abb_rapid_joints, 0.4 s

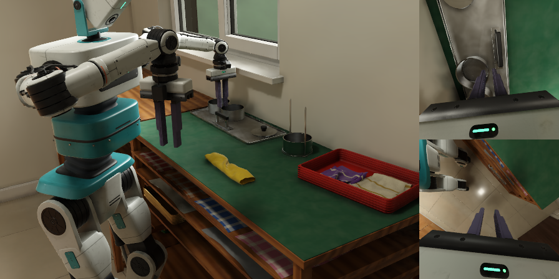R joints 101 42 -82 111 -76 102 -19, 402 -162 262, 0 0 -100, 100 1 0, 29. L joints 88 114 -101 75 95 -78 -76, 154 731 84, 0 -1 -100, -59 -81 0, 20. Torso joints 381. Base. Camera 1006 -1166 702, -41 84 -35, 91 42 -5
T_ROB_R: MoveAbsJ [101.5,41.6,-81.9,110.7,-76.0,101.7,-19.3], vmax, fine, tool0;
T_ROB_R: g_MoveTo 29.5;
T_ROB_L: MoveAbsJ [88.0,114.4,-101.1,75.5,94.6,-77.9,-75.6], vmax, fine, tool0;
T_ROB_L: g_MoveTo 19.5;
Set_torso [380.7];
Set_base [0.0,0.0,0.0];

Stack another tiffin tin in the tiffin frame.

T_ROB_R: MoveAbsJ [101.5,41.5,-81.9,110.6,-76.0,101.7,-19.3], vmax, fine, tool0;
T_ROB_L: MoveAbsJ [88.7,112.7,-108.3,73.0,96.5,-71.6,-76.8], vmax, fine, tool0;
